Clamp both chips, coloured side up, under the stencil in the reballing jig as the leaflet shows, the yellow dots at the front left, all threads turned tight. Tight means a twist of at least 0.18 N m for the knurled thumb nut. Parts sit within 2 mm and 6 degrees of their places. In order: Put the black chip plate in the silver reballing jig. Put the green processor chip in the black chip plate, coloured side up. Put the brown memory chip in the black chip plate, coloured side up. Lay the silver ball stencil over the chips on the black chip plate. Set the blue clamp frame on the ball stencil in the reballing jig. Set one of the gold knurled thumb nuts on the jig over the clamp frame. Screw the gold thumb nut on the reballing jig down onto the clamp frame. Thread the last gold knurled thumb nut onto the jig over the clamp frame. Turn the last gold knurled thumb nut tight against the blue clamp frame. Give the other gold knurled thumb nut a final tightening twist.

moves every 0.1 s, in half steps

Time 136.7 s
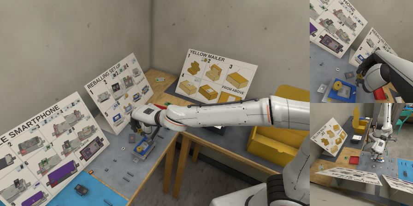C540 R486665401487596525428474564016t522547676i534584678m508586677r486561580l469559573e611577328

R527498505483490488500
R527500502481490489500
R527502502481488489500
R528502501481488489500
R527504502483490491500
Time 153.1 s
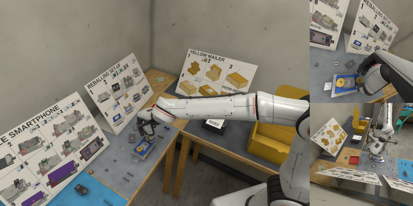C540 R493672398500600499456501590035t515534678i533590678m509591678r486557593l470555584e603578332

R465496469t512510499
R490498465t505507499
R515498468t500501500
R531496478t498499500
R542498495
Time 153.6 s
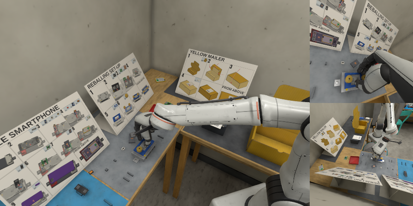C540 R492671391499600500456499590029t522543677i534590678m510596679r486557593l470555584e604578330

R550500512
R560504524m498491498
R557504527m498486496
R542504531i498495499m499489497
R520502535i497489497m500498499
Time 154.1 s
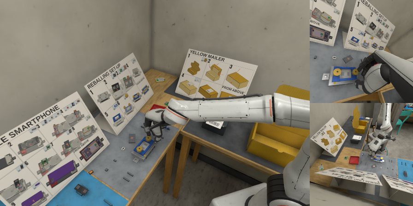C540 R503672398499600500456500590027t522542676i534593679m508587677r486557593l470555584e612577328

R492500532i499492498m500502501
R475500523i500498500
R461498505i500501501m500502501
R460498485i500502501
R479498473
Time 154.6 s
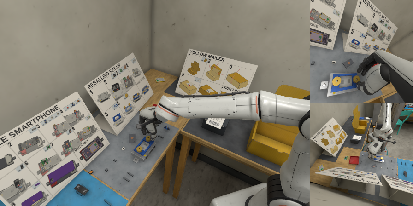C540 R496672400501600499456501590030t512539676i533590678m509590678r486557593l470555584e605578332

R497500467t510503501
R504500479t510505500
hold
R504498499t500501500
Rt498499500
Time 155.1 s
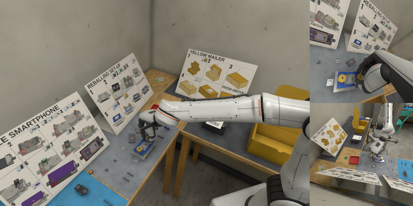C540 R496672396500600500456500590026t523543677i533590678m509590678r486557593l470555584e606577330

Rt498502500i500497500m500497500
Rt499505500i500494500m500495500
Rm500495500
Rt499505500i500494500m500495500
Rt499500500i500497500m500500499
Rt501512496i499494498m500494497r500500499l500501499
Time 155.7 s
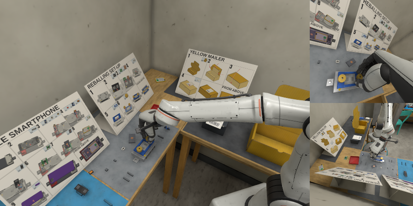C540 R496672397500600500456500590019t522546677i534584679m509587678r486557593l470555584e606577330

Rt502524492i498489496m500489495r500500496l501501497
Rt503529489i498487494m500486494l501501496
Rt502523493i498490496m500489496r500500496l501501496
Rt502522493r500500496l501501496
Rr500500496
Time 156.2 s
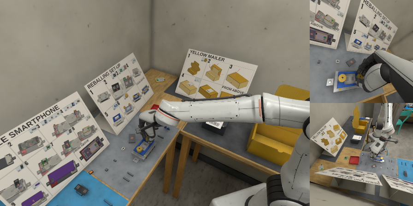C540 R496672396500600500456500590015t522548676i534584678m509586678r486557587l470557578e606577330

Rr500501496l500501497
Rr499501496l500501497
R501498502500504500500
R501498502500522500500r499501496l500501497
R501498502500540500500t502524492i498489496m499489495l500501497
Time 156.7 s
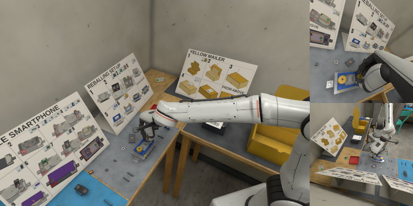C540 R496672396500600500462500593016t521548676i533583678m509586678r486558583l470558575e605578331

R501498502500550500500t503527490i498488496m499487494
R503498500502554499500t505530489i498487495m499485493r500502498l500501499
R503498500502554499500t507532488i497487495m499483492
R504498502499552498500r500502499
R504498502499554498500t508528490i497489496m498484493
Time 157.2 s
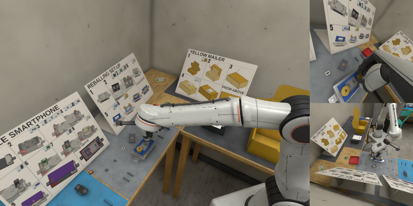C540 R496672397499600500509500600015t519548676i534582677m510587678r486560580l469560572e594580333

R504498502499550498500t508531488i497488496m498482492
R506498501500532497500i498489496
hold
R507498499
hold
R506498501499504498500
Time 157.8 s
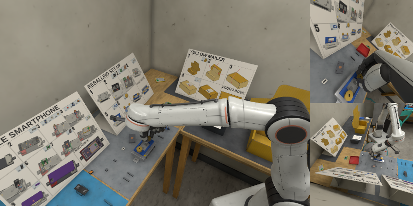C540 R495672397500600500532500595013t521549676i534581677m509586678r486561580l469560572e586583335

R506498501499524498500
R506498501500546500500
R506498501500558500500
R507498499499556498500t509530489
R507498499499536498500
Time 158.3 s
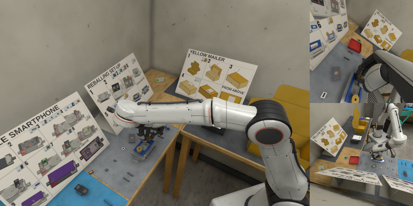C540 R495672397499600500561500579013t519549676i534581677m509587678r486561580l469560572e576589338

R507498499499514498500
hold
R508498497t511531488
R508498497500506500500
R508498497500522500500
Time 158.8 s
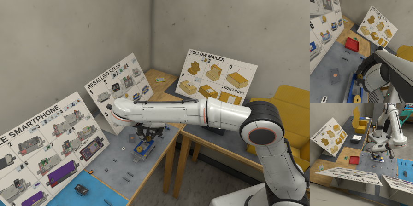C540 R495672397499600500569500572013t519549676i534580677m509587678r486561580l469560572e574590339

R509498498499540498500
R507498499499548498500
R508498497499546498500
R508500494497528500500t504529489m499481491
R507502492t500526490m499480490
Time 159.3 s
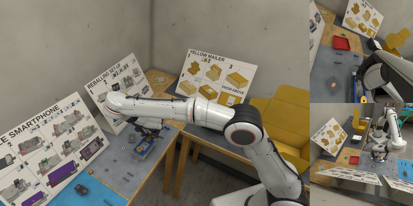C540 R496671398499600500589501545001t532560673i533577676m509586678r486561580l469560572e566597344

Rt493520492i498491497m499484493
R504506492499502498500
hold
Rt493521491i498490496m500484493
Rt495516494i498493497m500488495
Rt498505498i499498499m500496498
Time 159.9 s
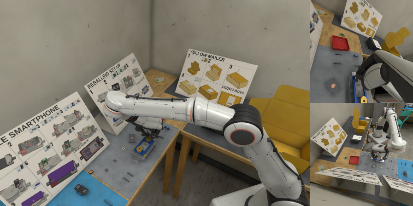C540 R496671398499600501590500544000t532559673i533577676m509586678r486561580l469560572e566597344

Rt500499500i500501500m499500500
Rt500498500i500501500m499501500
Rt499497500i500502500m499501500
R504506492t499497501i500502500m500502500
Rt496491501i500508500m500505499r500499502l500499502
Rt491485503i500511501r500496504l500500504
